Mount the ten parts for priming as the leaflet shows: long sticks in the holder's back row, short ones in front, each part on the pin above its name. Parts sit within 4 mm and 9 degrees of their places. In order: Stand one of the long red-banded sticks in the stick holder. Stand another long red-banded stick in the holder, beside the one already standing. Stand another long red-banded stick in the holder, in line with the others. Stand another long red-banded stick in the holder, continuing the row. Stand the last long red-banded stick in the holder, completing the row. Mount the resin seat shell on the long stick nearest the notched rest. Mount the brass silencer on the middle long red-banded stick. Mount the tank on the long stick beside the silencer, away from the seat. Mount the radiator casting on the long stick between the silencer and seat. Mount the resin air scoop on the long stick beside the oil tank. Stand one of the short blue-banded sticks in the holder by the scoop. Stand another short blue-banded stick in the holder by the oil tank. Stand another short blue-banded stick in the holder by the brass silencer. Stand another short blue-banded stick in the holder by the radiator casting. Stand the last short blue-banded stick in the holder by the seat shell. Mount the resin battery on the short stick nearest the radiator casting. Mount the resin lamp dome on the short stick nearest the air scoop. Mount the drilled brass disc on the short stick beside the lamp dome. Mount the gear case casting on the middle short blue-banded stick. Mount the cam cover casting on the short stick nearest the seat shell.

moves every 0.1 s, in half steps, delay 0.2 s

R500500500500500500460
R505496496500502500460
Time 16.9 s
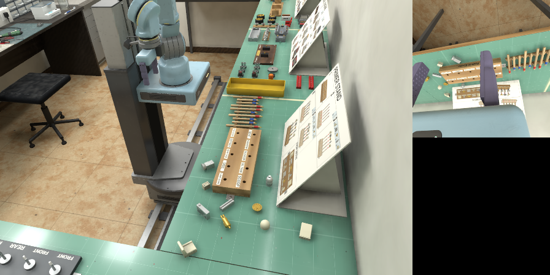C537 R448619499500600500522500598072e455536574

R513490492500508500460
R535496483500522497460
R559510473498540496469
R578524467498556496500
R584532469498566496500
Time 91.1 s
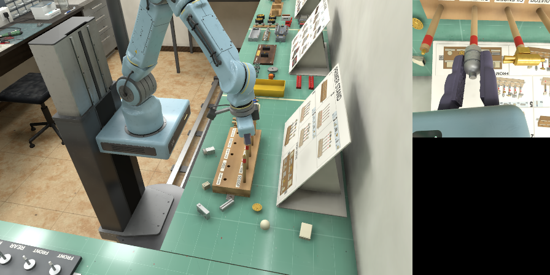C537 R521647439514599500497500600018e468545484

hold
R500500500500500500510
hold
hold
hold
hold
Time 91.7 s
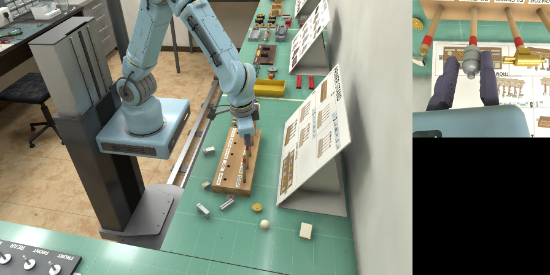C537 R521647439514599500497500600029e468545483

R500498500
hold
R500494503
R499490504
R499482504
R500474500
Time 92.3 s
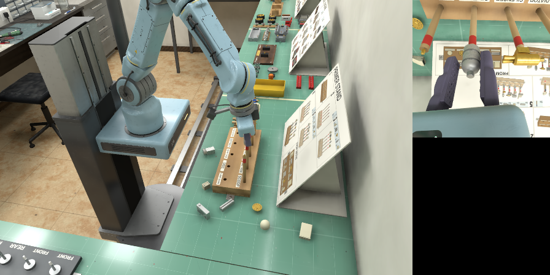C537 R521646439514599500497500600029e468545484

R494462491500504500500
R484454481502508501500
R462464457500518503500
R443486432501530506500
R431514415502542507500e510510473
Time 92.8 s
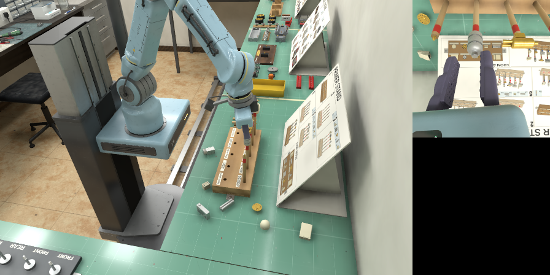C537 R519637438514599500500500600029e464542486

R429540414501548508500
R433564419501550508500
R434576425502552507500
R441586432504552508500
R449592441504550508500
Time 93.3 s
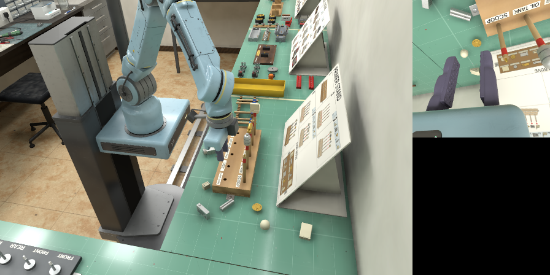C537 R502643416507600497538500593029e467546477

R460592453504540505500
R467584464502530504500
R481562479500518503500
R494540491500510500500
R498518499500504500500
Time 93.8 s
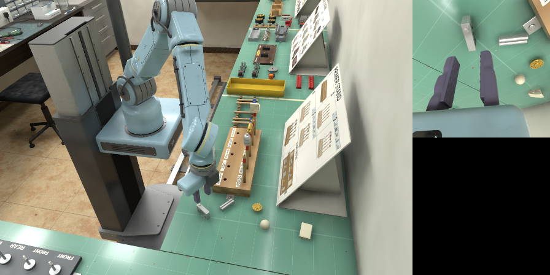C537 R489666402501600500570500571029e476561459

hold
hold
hold
R500512500500500500492
R500526500500498500500
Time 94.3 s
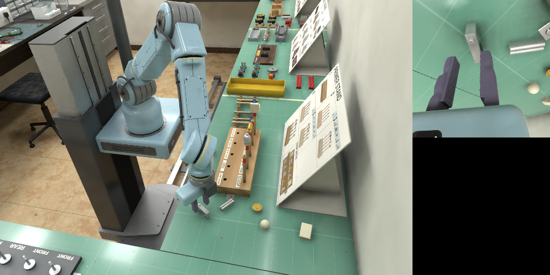C537 R488673400500600500575500566029e478564456

R500532500
R499528502
R500520500
R500512500
R500506500
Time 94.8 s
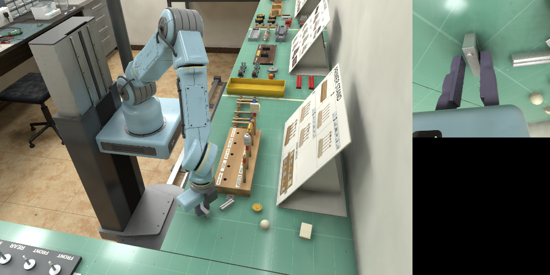C537 R488680400500600500575500567021e479567453

hold
hold
R498500499500500500479
R497500498
R497500498
hold
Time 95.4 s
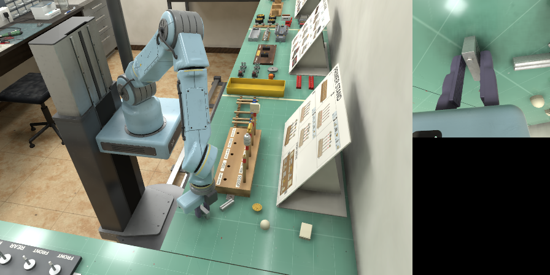C537 R488681400500600500575500567021e479568452

hold
hold
hold
hold
R500484500
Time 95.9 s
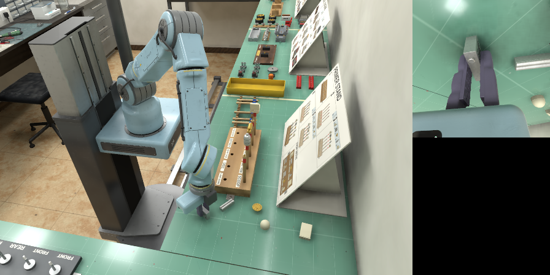C537 R487681400500600500575500567012e479568452

R501464506500494500500
R504436528500474500500
R508416553500454500500
R514410572500436500500
R522414583500424500500e457434580
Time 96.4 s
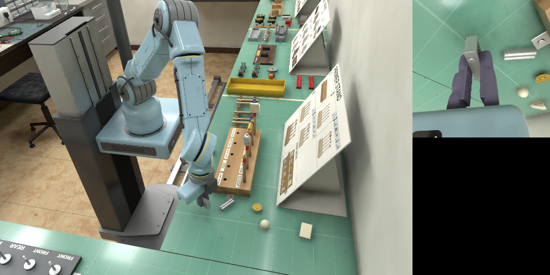C537 R488671404500600500565500576011e476562457

R530418588500416500500
R534428589502412501500
R541436589502408501500
R548444587500410500500
R554452589501410498500
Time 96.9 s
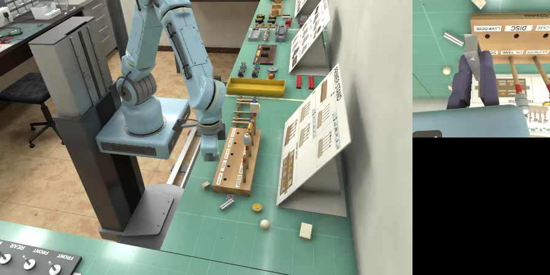C537 R495649427500600499493501600011e463545478

R563458590503408500500
R568470589502414501500
R577482588500418500500
R581498586501426498500
R577512574501440498500
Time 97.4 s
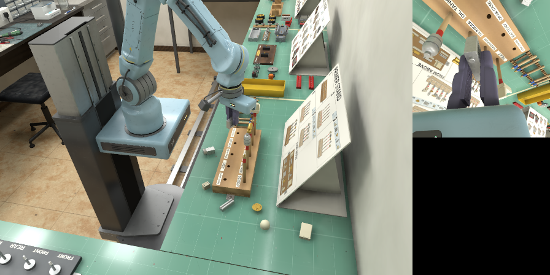C537 R512637452500600500420500560011e457539489

R553522549500460500500
R527524524500480500500
R510516507501492498500
hold
R500500500
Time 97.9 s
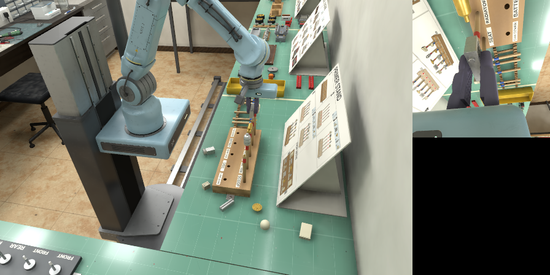C537 R526642466500600500403500523011e465542491

hold
R500500500
R500508500
R500516500497500500500
R500518500
R500516500
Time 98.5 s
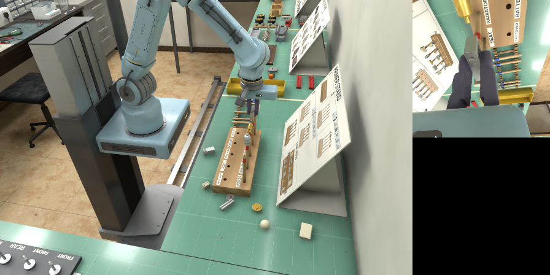C537 R527643467500600500403500523011e466542490

R500512497
R500510497
hold
hold
hold
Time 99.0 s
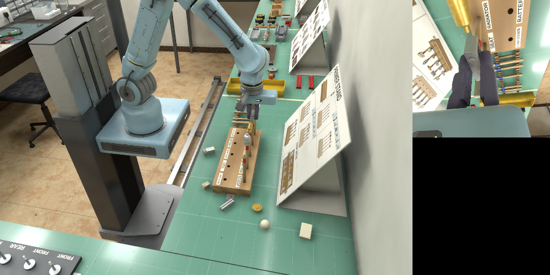C537 R527647466500600499403501522011e468543489

R500500500500500500525
hold
hold
hold
hold
hold
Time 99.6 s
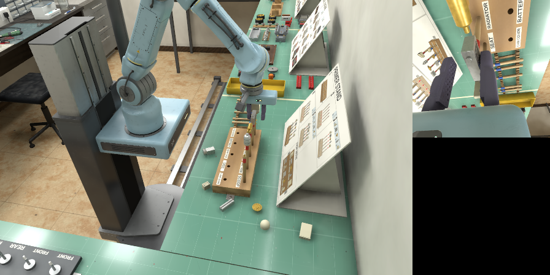C537 R527647466500600499403501522036e468544489

hold
R498498499
R497498500
R496494502
R497490500
R497482500
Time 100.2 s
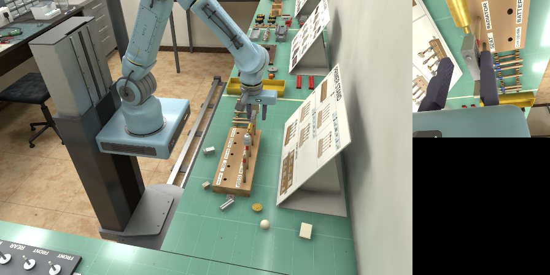C537 R526647466500600499403501523036e468543489

R498474496
R488460479500502500500
R476448455
R470454422500504500500
R474466392500506500500
